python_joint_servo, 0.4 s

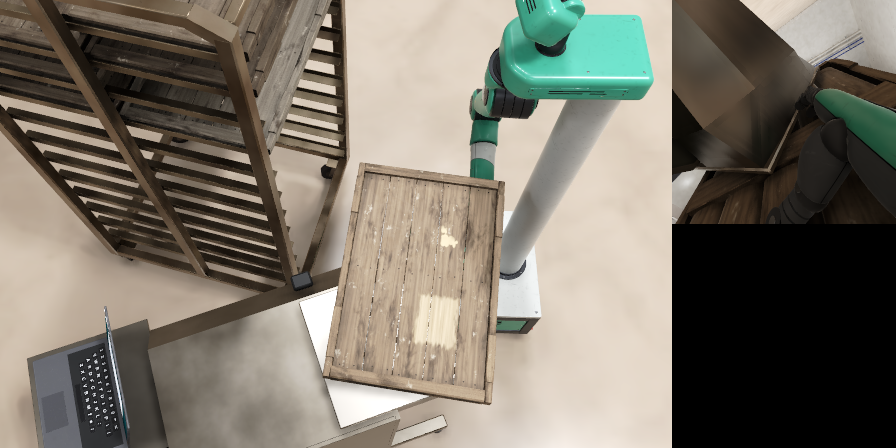R joints -86 -37 115 46 41 -156, 267 321 1015, 87 28 41, -27 96 -6, 119, tips 18 -45 129, 30 160 130, 3 160 131. Camera 434 1003 2758, 5 -43 -90, -100 -4 -4
arm.servo_j([-1.501, -0.643, 2.014, 0.807, 0.711, -2.722])
arm.gripper.move(0.119)
arm.move_thumb(0.018, -0.045, 0.129)
arm.move_index(0.030, 0.160, 0.130)
arm.move_middle(0.003, 0.160, 0.131)

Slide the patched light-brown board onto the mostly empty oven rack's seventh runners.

arm.servo_j([-1.393, -0.624, 1.934, 0.535, 0.648, -2.415])
arm.move_thumb(0.020, -0.044, 0.130)
arm.move_index(0.030, 0.159, 0.131)
arm.move_middle(0.005, 0.159, 0.132)
